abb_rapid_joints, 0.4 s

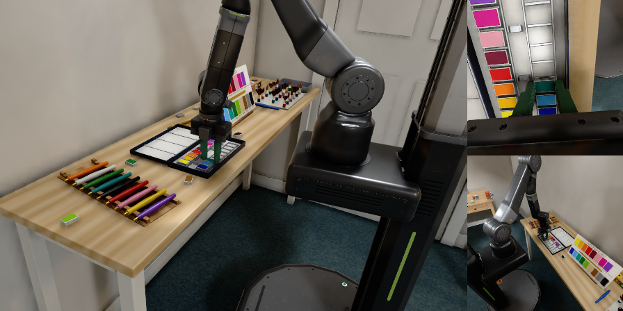R joints -12 51 116 -13 14 122, 413 -2 25, 0 -5 -100, -99 13 0, 31. Torso joints 480. Base. Camera 98 857 497, 24 -86 -45, -95 -31 7
MoveAbsJ [-11.9,51.4,116.2,-12.7,13.6,121.9], vmax, fine, tool0;
g_MoveTo 30.6;
Set_torso [480.0];
Set_base [0.0,0.0,0.0];

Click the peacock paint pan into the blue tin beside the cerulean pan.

MoveAbsJ [-11.7,53.6,116.2,-14.7,11.5,123.7], vmax, fine, tool0;
g_MoveTo 0.6;
Set_torso [479.0];
